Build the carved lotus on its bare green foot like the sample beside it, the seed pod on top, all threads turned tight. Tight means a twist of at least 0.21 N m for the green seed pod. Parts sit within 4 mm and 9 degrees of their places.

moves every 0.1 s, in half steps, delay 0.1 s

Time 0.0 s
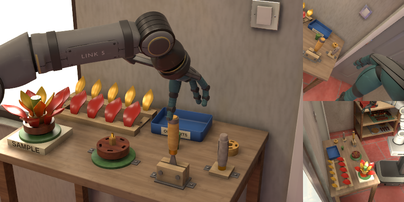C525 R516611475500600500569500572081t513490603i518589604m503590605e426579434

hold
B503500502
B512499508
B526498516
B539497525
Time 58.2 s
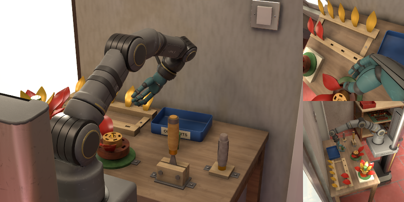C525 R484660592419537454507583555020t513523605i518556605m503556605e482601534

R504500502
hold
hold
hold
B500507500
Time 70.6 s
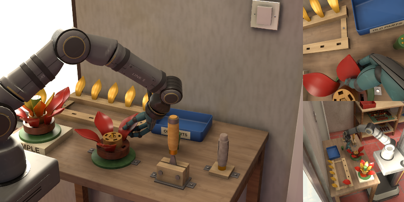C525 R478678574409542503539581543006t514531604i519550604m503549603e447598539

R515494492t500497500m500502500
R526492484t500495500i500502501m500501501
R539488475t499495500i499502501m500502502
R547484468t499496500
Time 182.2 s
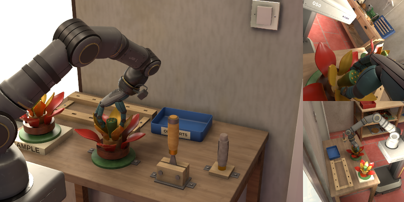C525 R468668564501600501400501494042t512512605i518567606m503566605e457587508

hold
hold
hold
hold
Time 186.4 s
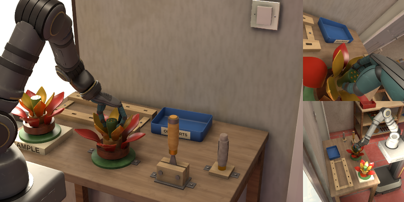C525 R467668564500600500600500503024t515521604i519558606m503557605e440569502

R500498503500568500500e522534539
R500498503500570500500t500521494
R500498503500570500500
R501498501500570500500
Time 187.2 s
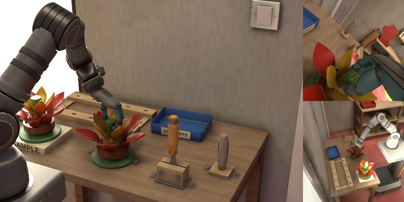C525 R468668564500600500576500435025t512519605i519557605m503557605e445579513

R499498501501532501500
R499498501501526501500
R499498499500498500500
hold
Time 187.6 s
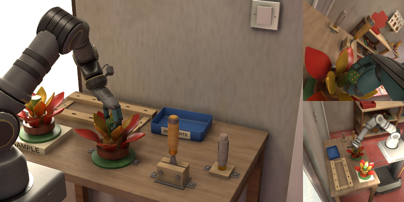C525 R468668564500600500560500420025t510520604i520556606m504558605e446582516

hold
hold
Rt505523493
R500498497500500500500
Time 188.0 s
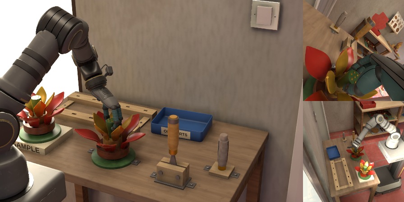C525 R468668564501600500563499423025t512519605i520556606m504557605e446581516

hold
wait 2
Rt505522493i497485495m500494498
R500498500500496500500t502511498i498493498m500497499
R500498500501492501500t500501500i500501500m500501500
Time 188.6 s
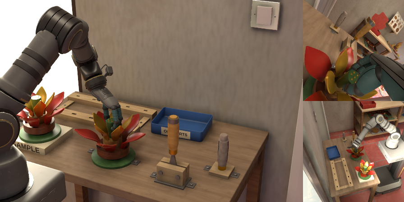C525 R468668564501600499563499422025t512519605i520556606m504557605e446581516

R500498500501476501500t500499500
R499498501501460501500t500499500i501502500m500502500
R500500503501448501500t499499500i500502500m500503500
R500500503501450501500t499498500i500503500m500504500
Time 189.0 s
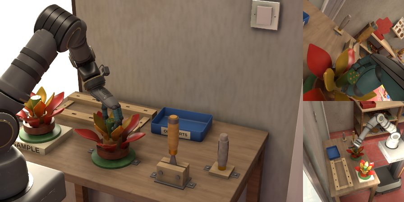C525 R467668564500600500572499431030t513516605i520559606m504558605e445580514

R501500501501464501500t500495500i499507500m500506500
Rt500497500i498505500
Rt501499500
R501500501
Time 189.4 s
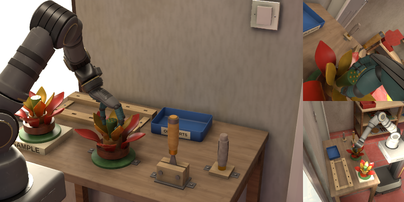C525 R467668564500600500584500446039t512513605i519564606m504564605e444577511

hold
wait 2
Rt500505500i499496500m500497500
Rt500511500i499490500m500491500
Rt500505500i500495500m500496500
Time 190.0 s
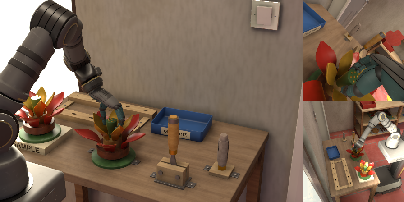C525 R468668564500600500584500446035t513515605i518563606m504563605e444576511

Rt500511498i500493498m500497499
Rt502522492i500486495m500495497
Rt503534486i499479492m500491496
Rt504533486i499479492m500491497
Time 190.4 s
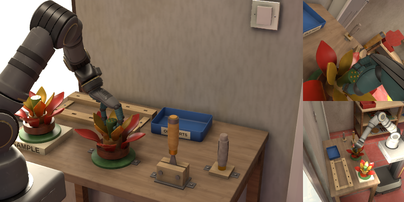C525 R467668564500600500584500446026t513520604i518559605m504558604e444577511

Rt504533486i499477492m500490497
hold
hold
Rt505533485
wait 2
R503496500500506500500
R503496500500514500500
R503498500500522500500
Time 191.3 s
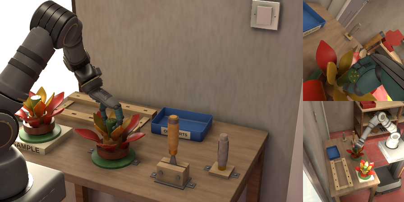C525 R467668564500600500584500445024t513521604i519558605m503557604e444577511

R503496500500526500500
R503496500500526500500
R503496497500526500500
R503496497500526500500
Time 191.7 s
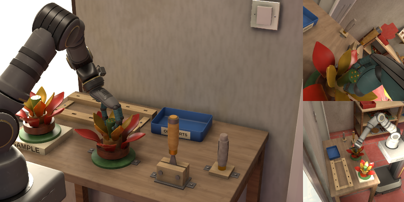C525 R467668564500600500576500435024t511521604i520558605m503557605e445578513

R503498497500526500500
R501496499500520500500t508533485i497478491
hold
R500496497t511534485
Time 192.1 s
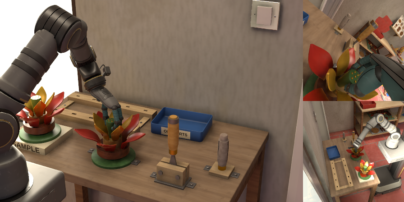C525 R468668564500600500568500426024t509521604i520557605m503558605e445580515

hold
hold
R500496497500506500500
R500496497500512500500
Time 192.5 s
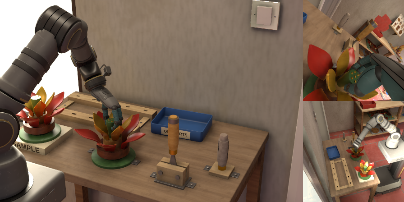C525 R468668564500600500567500425024t509521604i519557605m503557605e445580515

R500496497500518500500
R500496497500520500500t512534484
hold
R500496497500510500500
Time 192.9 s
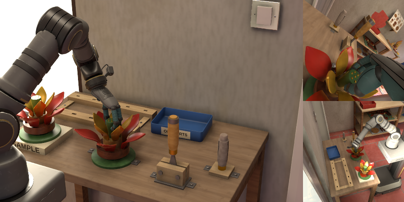C525 R468668564500600500561500420024t509521604i519557605m503557605e446581516

hold
hold
Rt513534484i498477491
hold
hold
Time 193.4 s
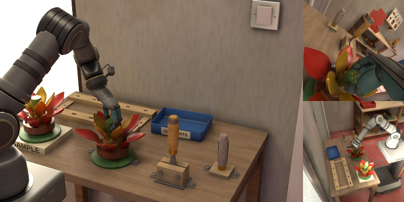C525 R467668564500600500559500419024t510521604i520557605m503557605e446582516

R504496499501510501500
R506496500501516501500i494476490
R506496500500516500500
hold
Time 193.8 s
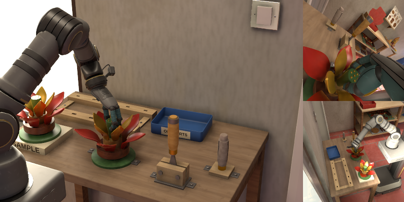C525 R467668564500600500556500417023t512521604i521557605m503556604e446582516

Ri501477492
hold
hold
R506496500t509534485i499476491
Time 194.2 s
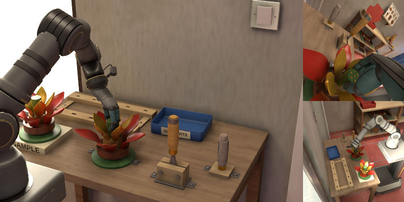C525 R467668564500600500553500415023t514521604i517559606m503556604e446583517

R503500500500500500500
hold
hold
Ri503477492
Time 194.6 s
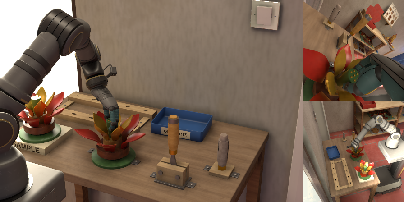C525 R467669564500600500553500415023t514521604i513559605m503555604e446583517

R503500500500500500500
hold
Rt506533485m501494498
hold
Rt505531487m501495498
R507498502t502516495i502489497m500497499
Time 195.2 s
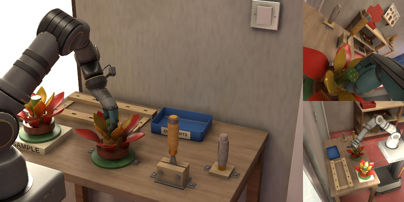C525 R466669564500600500553500416022t515522604i514559605m504555604e446583517

R510496502t501500500i499500500m499500500
R510496502501488499500t500499500i500501500m500501500
R510496502500468500500t501499500i499501500m500501500
R507496502500454500500t501499500i500502500m500502500
R504498502500450500500t501499500i499503500m500503500
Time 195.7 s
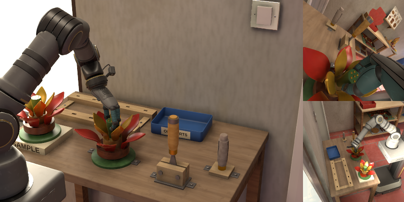C525 R467668564500600500560500420028t514518605i514561606m503557604e446582516

R501498501500460500500t500494500i501505500m501508500
R500498500500474500500t499494499i501503499m501509500
Rt498496500i503501500m501505501
Rt498499500
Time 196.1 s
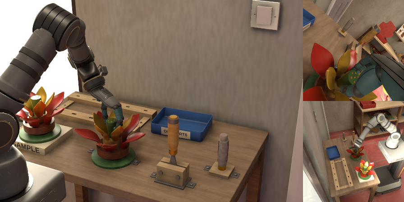C525 R468668564500600500575500434039t514513604i514565605m503565605e445579514

Rt499501500i503500500
Rm500499500
Ri501499500
Rt500506500i500494500m500494500
Rt500512500i500488500m500488500
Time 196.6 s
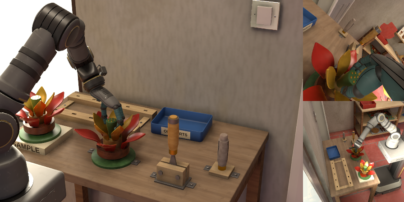C525 R468668564500600500576500435039t513513604i518564605m504565605e445579514

hold
Rt500503499i500498499m500500499
R500500500t501516496i500491497m500498498
Rt502529489i499483493m500494496
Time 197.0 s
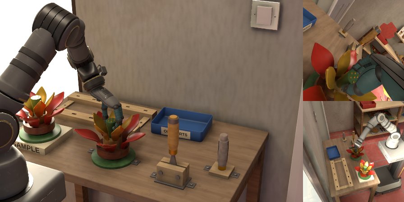C525 R468668564500600500576500435028t513518605i518559606m504558606e445578514

Rt503532487i499480492m500491496
Rt503533486i499477492m500488496
hold
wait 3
R501498499500508500500
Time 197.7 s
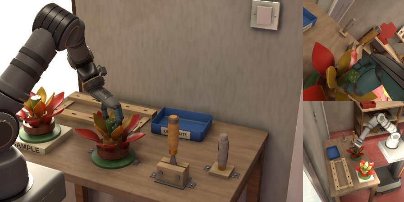C525 R468668564500600500576500435024t514520604i518558605m503557605e445579514

R501498499500514500500
R501498499500522500500
R501498499500524500500
R501498499500526500500
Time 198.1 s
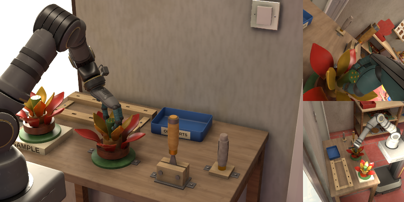C525 R468668564500600500571500429024t512520604i519558605m503557605e445579514

R501498499500526500500
R501498499500526500500
R500498497501524501500
R500498497501518501500
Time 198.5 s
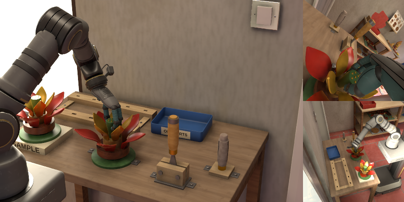C525 R468668564500600500561500420024t509521604i519557605m503557605e446581516

Rt509533486
R500498497500506500500
hold
hold
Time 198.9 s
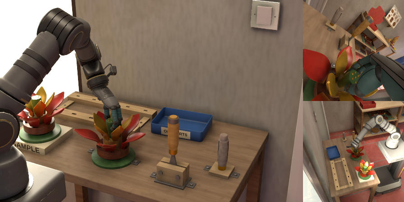C525 R468668564500600500556500417024t509520604i519556605m503557605e446582517

hold
R500498497500508500500t511533486i497479491
R500498497500516500500
R500498497500524500500
R497498497500526503500t512534485
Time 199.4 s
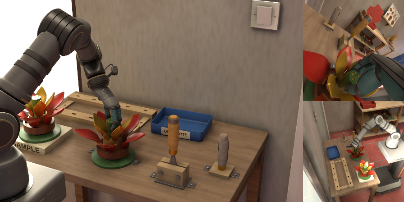C525 R468668564500600500552500415024t508520604i517557605m503557605e446583517

R497498497500520503500
hold
R497496497500506500500
Rt513534485i500479492m501490496
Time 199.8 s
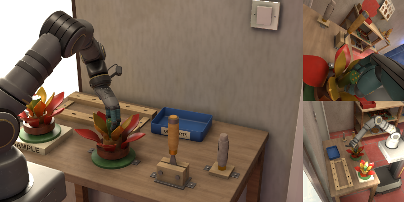C525 R468668564499600500544500410024t508520604i517557605m503557605e447584518

hold
hold
R501498499500500500500
Rt514534485
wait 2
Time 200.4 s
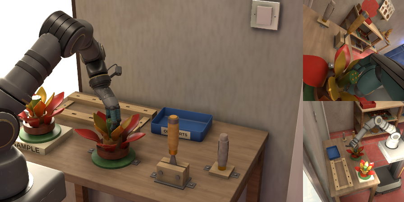C525 R468668564500600500545500410024t511520604i517556605m503557605e447584518

R501498499500500500500
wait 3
Rt509525492i499485495m500493498
R499496499500504500500t503508499i500496499m500498500
R499496499501506501500t500499500i500501500m500501500
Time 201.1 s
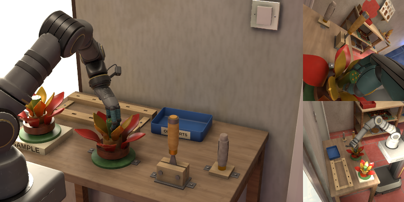C525 R468668564500600500545500411024t512520604i517556605m503557605e447584518

Rt500499500i500502500m500501500
R497496500t500499500i500502500m500502500
R499498499500502500500t500499500i500502500m500502500
R499498499t501494499i500506500m500506500
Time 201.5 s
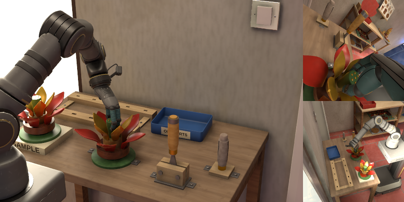C525 R468668564500600500543500410030t511517605i517559605m503559605e447584518

Rt501490499i500512500m500510500
Rt501493500i500509500m500508500
Rt501497500i500504500
hold
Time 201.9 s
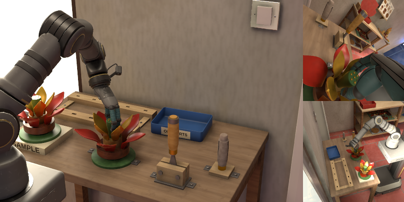C525 R468668564500600500543500410046t512509604i517569605m503567605e447584518

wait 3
R501498501
hold
R500492500
R500474500
R501448499
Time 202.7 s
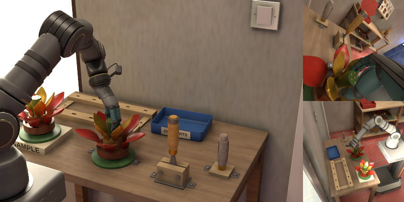C525 R468667564500600500543500410047t513509604i517569605m503569605e447584518

R501414499
R501392499
R501392499
R501410499
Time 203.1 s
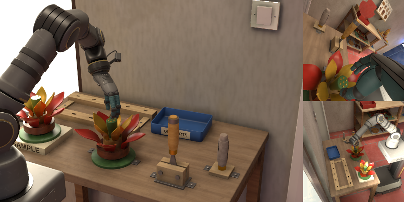C525 R468655564500600500543500410047t513509604i517569605m503569605e445580515

R500442500
R500470500
R500488500
hold
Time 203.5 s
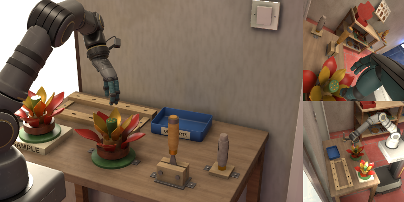C525 R468646564500600500543500410047t513509604i517569605m503569605e442576513

hold
hold
hold
hold
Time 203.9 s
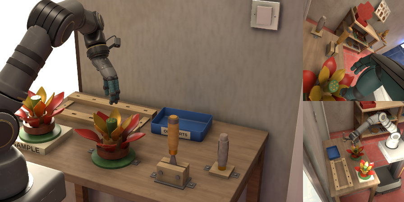C525 R468646564500600500543500410047t513509604i517569605m503569605e442576513

hold
hold
hold
hold
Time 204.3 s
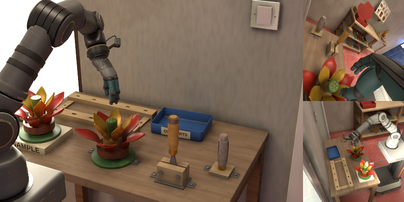C525 R468646564500600500543500410047t513509604i517569605m503569605e442576513

done
